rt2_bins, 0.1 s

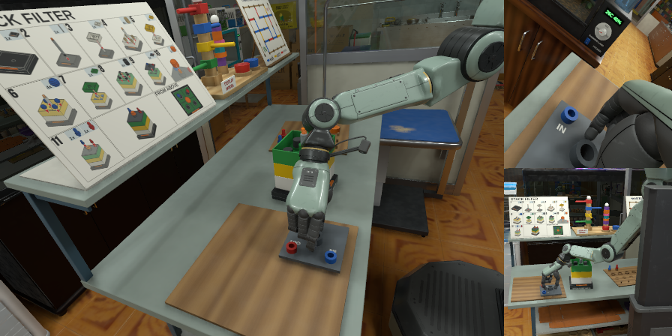R 476 483 41, 0 0 -100, -11 99 0, 26, tips 20 25 149, 20 88 150, 8 52 90, -13 48 79. Base. Camera 316 914 494, 50 -70 -50, -85 -52 -12

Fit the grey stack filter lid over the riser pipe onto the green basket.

0 128 128 128 128 128 128 214 128 132 127 128 125 128 128 128 127 128 128 127 128 128 128
